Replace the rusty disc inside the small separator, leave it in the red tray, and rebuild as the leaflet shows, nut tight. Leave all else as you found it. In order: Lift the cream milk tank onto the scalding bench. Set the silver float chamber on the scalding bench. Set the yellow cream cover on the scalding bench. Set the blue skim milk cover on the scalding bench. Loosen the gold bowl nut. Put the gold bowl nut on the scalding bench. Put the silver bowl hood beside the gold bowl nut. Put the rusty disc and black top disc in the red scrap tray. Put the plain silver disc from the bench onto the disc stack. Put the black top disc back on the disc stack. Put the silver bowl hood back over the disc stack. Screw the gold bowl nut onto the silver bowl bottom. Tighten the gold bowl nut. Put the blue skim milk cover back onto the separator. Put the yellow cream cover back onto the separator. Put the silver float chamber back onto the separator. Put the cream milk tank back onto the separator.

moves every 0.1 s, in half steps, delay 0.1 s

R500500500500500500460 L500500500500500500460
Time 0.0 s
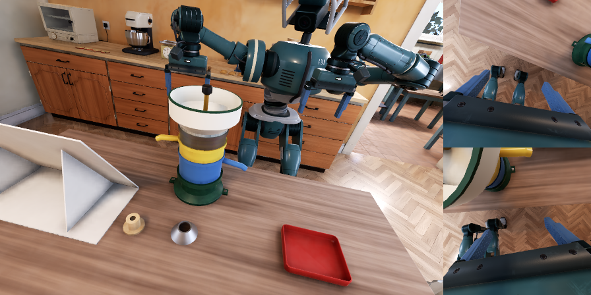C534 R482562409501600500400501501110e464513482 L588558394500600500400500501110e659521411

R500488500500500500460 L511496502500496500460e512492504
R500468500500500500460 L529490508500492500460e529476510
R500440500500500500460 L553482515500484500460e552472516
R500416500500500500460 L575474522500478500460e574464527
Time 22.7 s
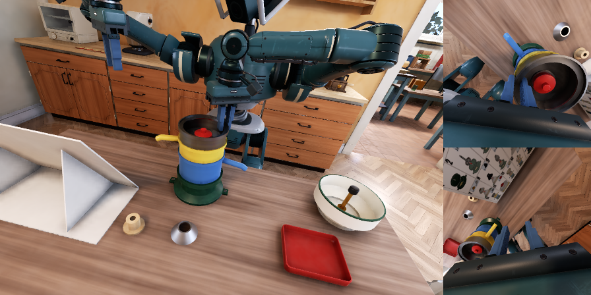C534 R439541386500600500436500577034e400509446 L514570375501600499410500457014e587507367

R561542479500536500500e516474473 L500486500
R562544480500536500500 L504470501500498500500
R561542479498536499500 L523452501499490502500
R561542479498538499500 L549444500499482502500
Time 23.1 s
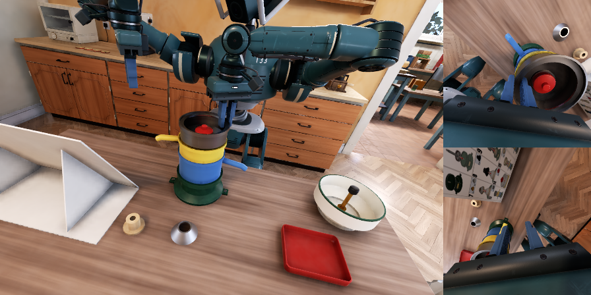C534 R452551381500600501459499591034e405504438 L516564375501600499411500454014e590505369

R561540479498538499500 L573464499501474503500e579480523
R562542477498536499500 L590490499502468501500e592494525
R559542478498536499500 L598506499500464500500e597506528
R559542478498538499500e542476453 L599514500500464500500e598514531
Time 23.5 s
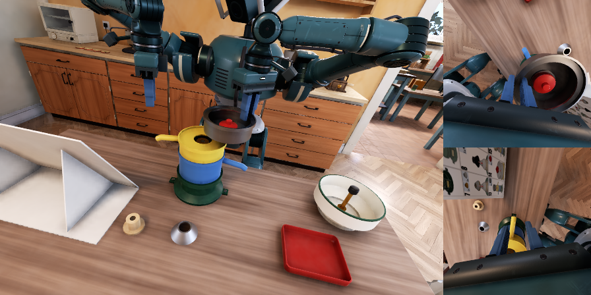C534 R465560376500600501486499599034e411499428 L534561375500600500424500435014e609503374

R561542479498536499500e546476451 L597526501500464500500e595524534
R558540479498534499500 L594542501500466500500e590534535
R546532483500528500500 L585558500500470500500e581542534
R532522488500522500500 L575568501500472500500e571548532
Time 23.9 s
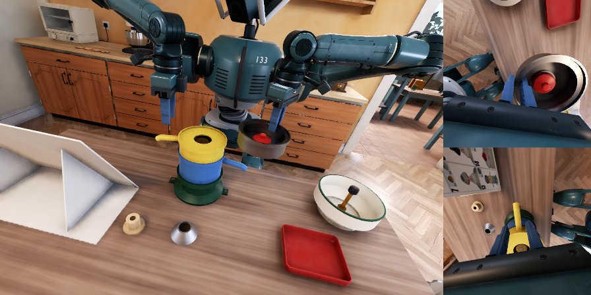C534 R477568372500600501511499599034e421495418 L554569375500600500442500418014e628510381

R516512494 L560580500500478500500e553550525
R506504499 L547590498498482499500e540550516
R500500500498500499500 L533598498498488499500e525548505
L523600499500492500500e516546499
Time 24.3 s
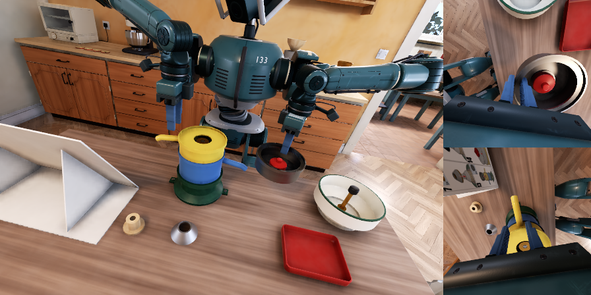C534 R479570371500600500516500599034e423494416 L564589375500600500454500411014e637521385

L519600501499494502500e509546497
L516594499499494502500e506542495
L513576499e499534494
L510554500498498499500
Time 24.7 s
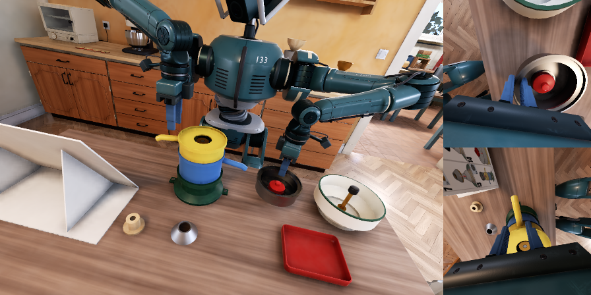C534 R479570371500600500516500599034e422494416 L568609375500600501458500409013e638530383

L504526501
L500506500499498502500
hold
hold
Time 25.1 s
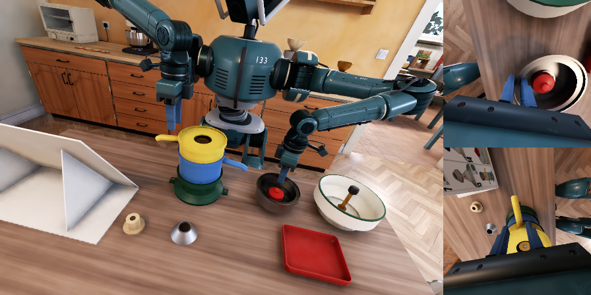C534 R479570371500600500516500599034e422495416 L568612375500600500459500409013e638532383

R501518506500502500500 L500508500497500501500
R500538510 L500518500
R500554507 L500522500
R501558503 L500518500
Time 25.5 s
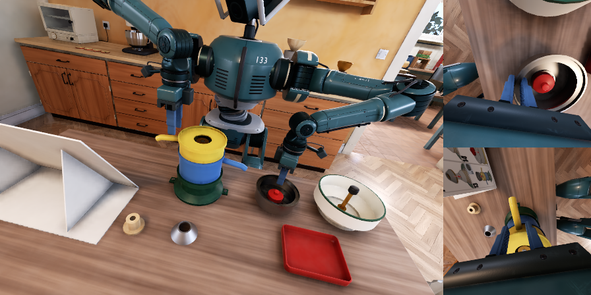C534 R479576373500600500517500599034e422497415 L568615375500600499459499409013e638533382

R499550502 L500512500497500501500
R499532502 L500506500
R502514501
hold
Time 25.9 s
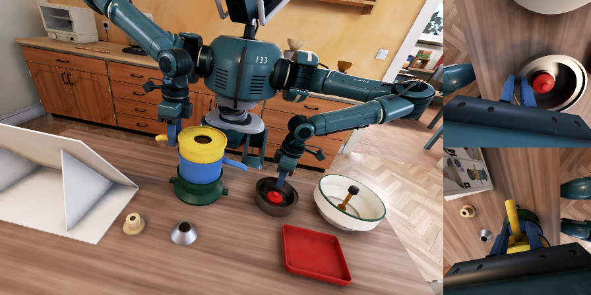C534 R479584373500600500517500599034e422499412 L568617375499600498459498409014e638534382

R500500500
R500500500500500500466 L500502500500500500517
hold
hold
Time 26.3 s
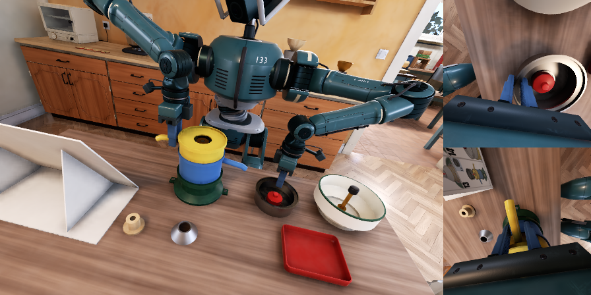C534 R480584373500600500517500599020e422499412 L568617375499600498459498409024e638534382

hold
hold
hold
L500496500
L500472500
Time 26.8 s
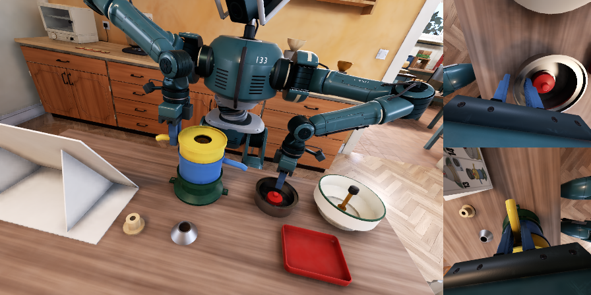C534 R480584373500600500517500599016e422499412 L568617375499600498459498409031e638534382

R500498500 L497444501500500500504
R500486500 L481424496500498500500
R500470500 L458418491501494498500e467452477
R498450499 L439424487503490499500e447446464
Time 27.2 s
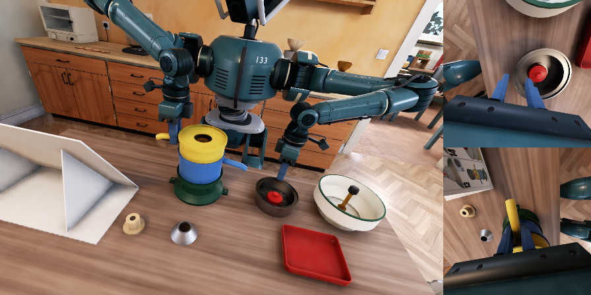C534 R480581373500600500517500599016e422498413 L564602374500600498461498408035e636527382

R494438501 L425434485502488501500
R468438507500494500500 L418440482500488500500
R437454517500486500500 L415444483500488500500
R414482523501480498500 L410452482502486501500
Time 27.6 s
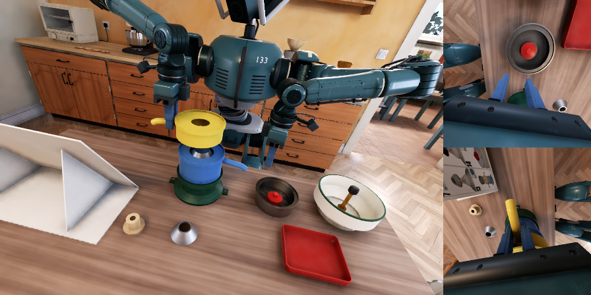C534 R473569375500600500512500599016e416498421 L547589370500600499469499405035e620518373

R403506525503478499500e426564561 L409460481502486501500
R400524526502478501500e428580562 L407468480500486500500
R404538526500478500500e437586563 L409476481500486500500
R407548526500478500500e450580565 L425484485500488500500
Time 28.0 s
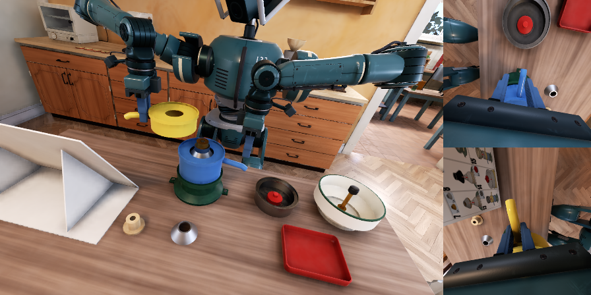C534 R452573380500600500495500600016e401513435 L528582366500600500480500402035e601513367

R411556524502480501500e460576565 L447492488500492500500
R414560523502480501500e469578563 L473496493
R415558521500480500500
R414558523500480500500
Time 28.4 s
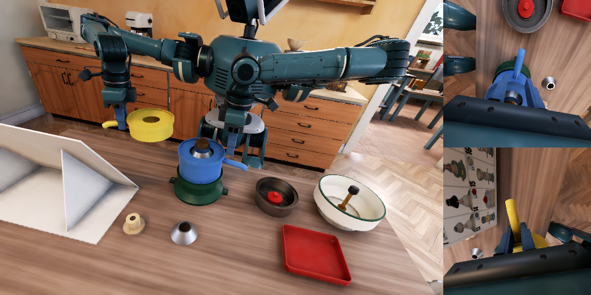C534 R433586385500600500480500598016e394529449 L520580365501600500483500401035e594513366

R415560524500482500500
R416560523500482500500
R414560523500480500500
R415558521500480500500
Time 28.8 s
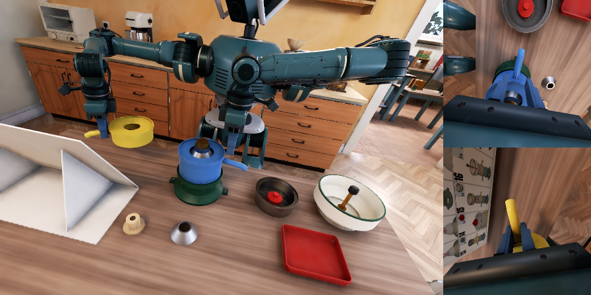C534 R414599390500600500466500594016e393539462 L521580365500600500483500401035e594513366

R414558523502480501500
R416558523502482501500
R419556522500482500500
R433544517500484500500
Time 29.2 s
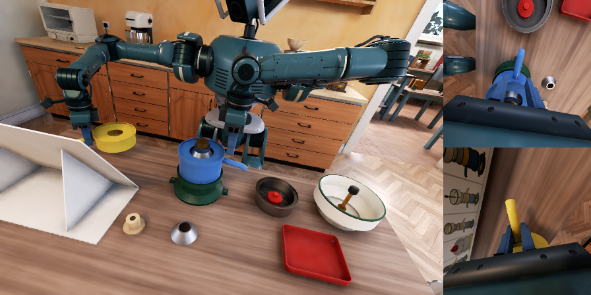C534 R396611394500600500454500589016e394543468 L521581365500600500483500401035e594513366

R453530512500488500500
R477514506
R493504503
hold
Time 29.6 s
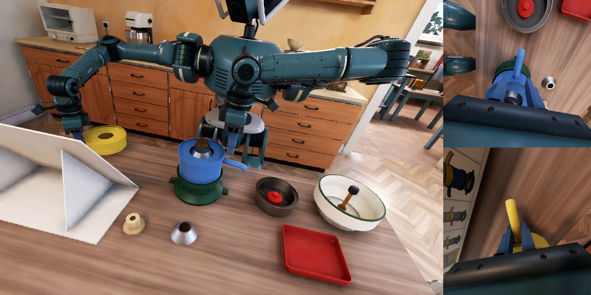C534 R390616396500600500449500586016e394543469 L521581365500600500483500401035e594513366

hold
hold
hold
R503498499
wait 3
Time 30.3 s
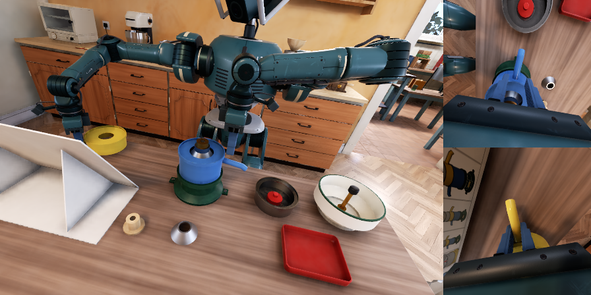C534 R390615396500600500449500586016e394543469 L521581365500600500483500401035e594513366

R500508500 L500520500
R500520500 L500540500
R500522500 L501556503
R502518501 L500560500
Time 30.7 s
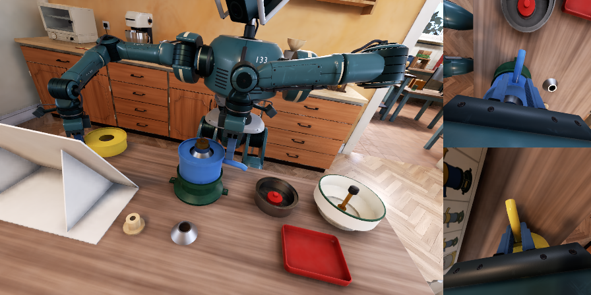C534 R390619396500600500449500586016e394543468 L521588365500600500483500401035e593516364

R502512501499500497500 L500552500e495516494
R500506500 L500534500e495508497
R499502502500500500500
L500504500
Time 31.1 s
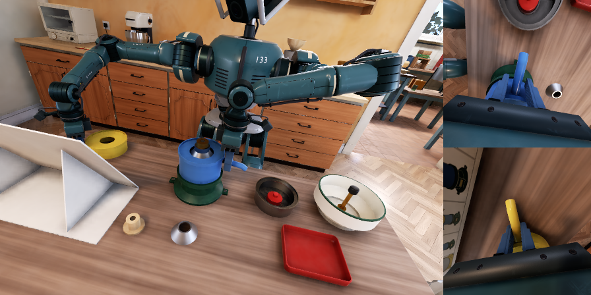C534 R390620396501600499449501586016e394543468 L521596365500600500483500401035e592519363

hold
R499502502500500500518 L500500500499498502466
hold
L500500500500500500500
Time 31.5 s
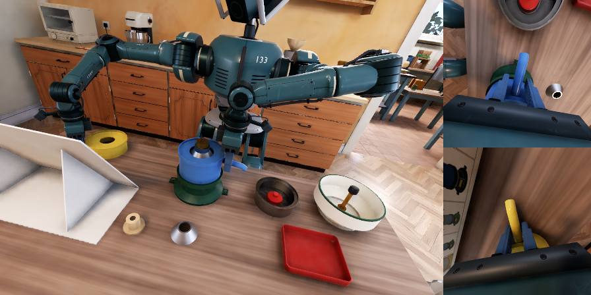C534 R390621396500600499449501586029e394543468 L521596365500600499484499401025e592519363

hold
hold
hold
R501498498500500500514
R501486498
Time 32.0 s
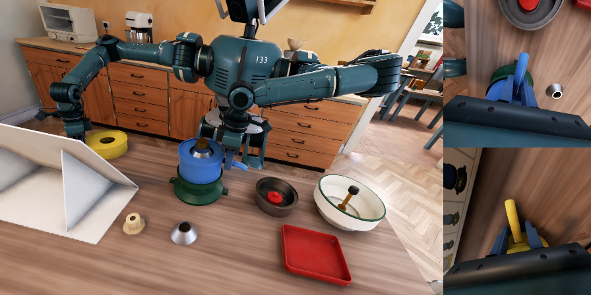C534 R390621396500600499449501586034e394543468 L521596365500600499484499401016e592519363

R500470500 L500498500
R500450500 L500484500
R500438500 L500464500
R500444500 L498442499
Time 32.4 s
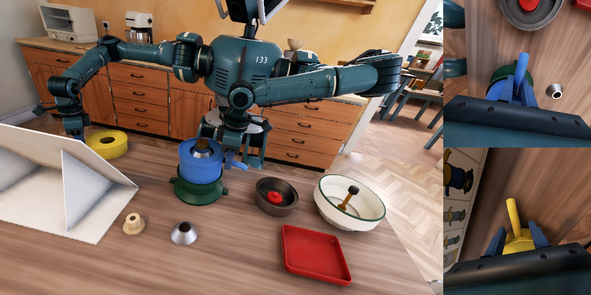C534 R390613396500600499449501586048e395544471 L521594365500600500484500401016e592517364

R500460500500508500500 L500426500
R500480500500546500500 L500418500
R500494500500588500500 L499420502
R500500500500608500500 L499422502
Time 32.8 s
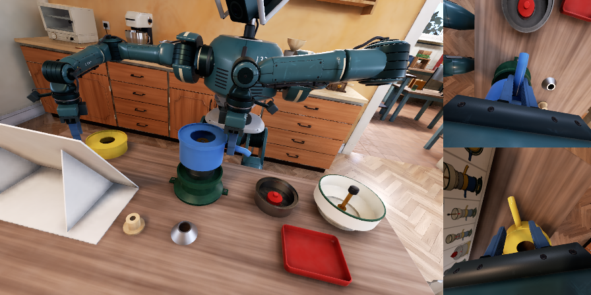C534 R390605396500600499470501595048e395543471 L521578365500600499484499401016e594511367

R500500500500610500500 L501422496500498500500
R500500500500612500500 L512434469500488500500e511472515
R500500500500614500500 L523454438502474501500
R501500498498614499500 L532488415501466503500
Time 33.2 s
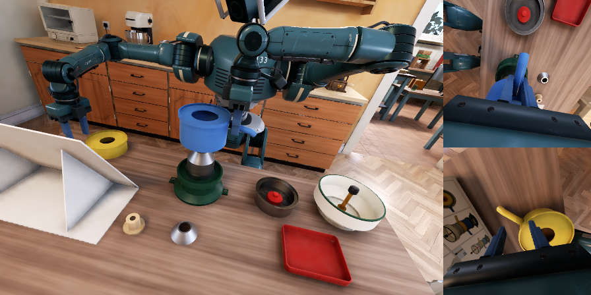C534 R390605396500600500558500581048e395543471 L523562358500600500493500400016e596505369

R503500499498606499500 L535522407499464502500
R514496497500572500500 L532554415500466500500
R527490492500538500500 L529572423500468500500
R545484487500530500500 L527584429499472502500
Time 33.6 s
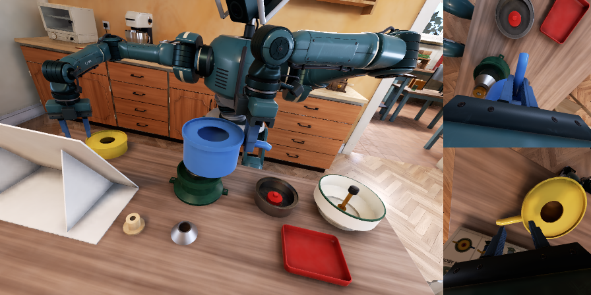C534 R392605396500600500592500540048e395542470 L529570342500600501516501401016e599512367

R561480486500534500500 L525590432499474502500
R567478483500536500500 L523590435499474502500e493542485
R567478483500536500500 L521590437497474501500
R569478484500538500500 L520592439497476501500
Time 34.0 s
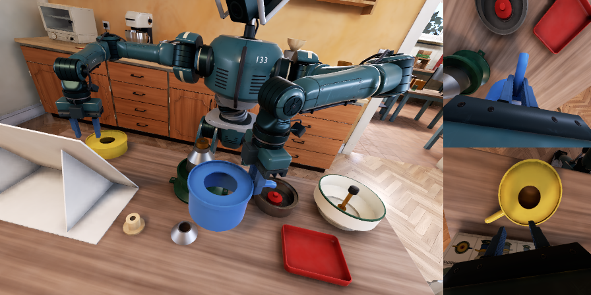C534 R405600392500600500599500516048e394541466 L535589328500600501535501407016e598522364

R570478483500538500500 L521588442499478502500
R567478483500538500500 L516572453499482502500
R567476483498538499500 L511552466499486502500
R567476483498538499500 L504526483
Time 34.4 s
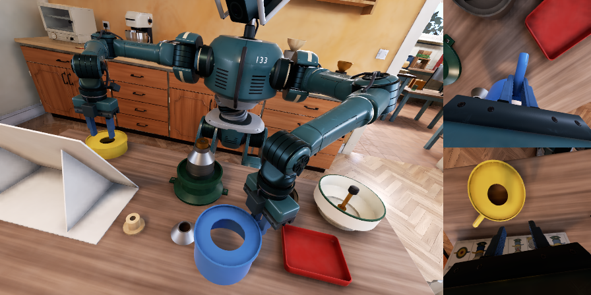C534 R420596389500600500599500488048e393538458 L539606316500600501549501413016e594532361

R570478483500538500500e502474451 L501508496
R569478484500536500500e505470447
R567476483498536499500e509472445
R567478483499538497500e510472446 L500498500499500502500
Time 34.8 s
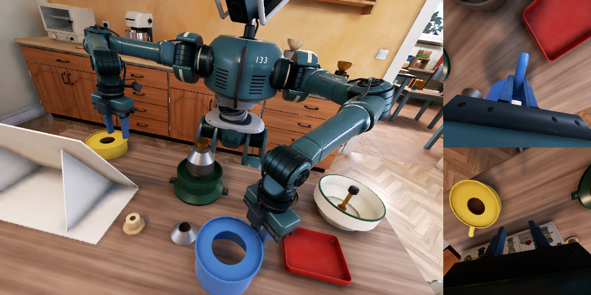C534 R435591385499600500592500462048e394533447 L539608315500600500551500414016e594532361

R569478484501538498500
R567478483500538500500 L500498500
R569478482498538499500
R570478483498538499500
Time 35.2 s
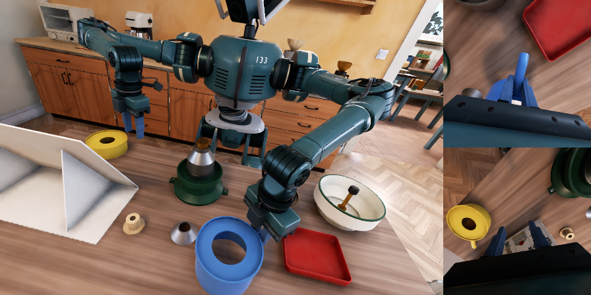C534 R449586382500600500578500437048e398527434 L539608315500600500551500414016e595533361

R569478484500538500500
R567476483500538500500
R567476483498538499500e536468444
R567478483498536499500e541464448
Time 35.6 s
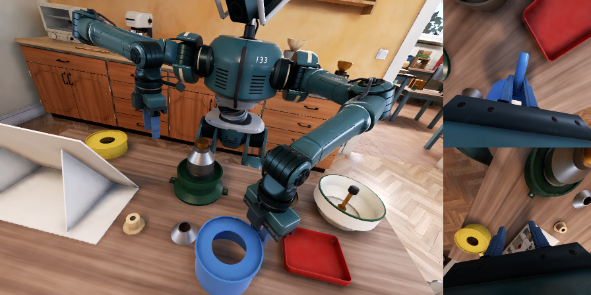C534 R464581378499600500557500418048e405520421 L539608315500600500551500414016e594533361

R567478483501536498500
R569478482501538498500
R567478483498538499500
R569478484498538499500
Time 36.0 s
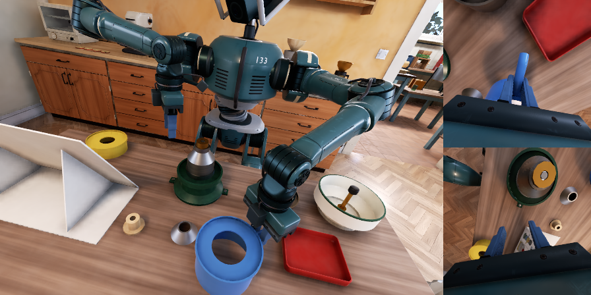C534 R479576374500600500533500406048e415513410 L539608315500600500551500414016e595533361

R570480483498538499500
R567486483500538500500
R565492484500536500500
R552498487498528499500
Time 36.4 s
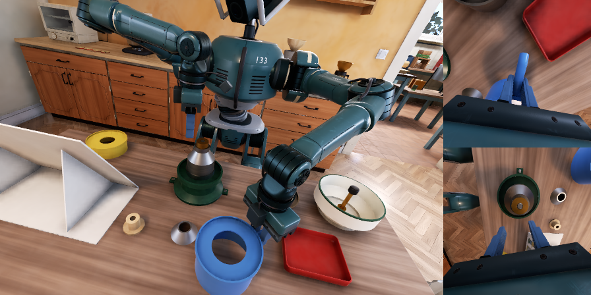C534 R493573371499600500506500400048e427508401 L539608315500600500551500414016e595533361

R537500492498520499500e534486482
R518500495
hold
R500500500
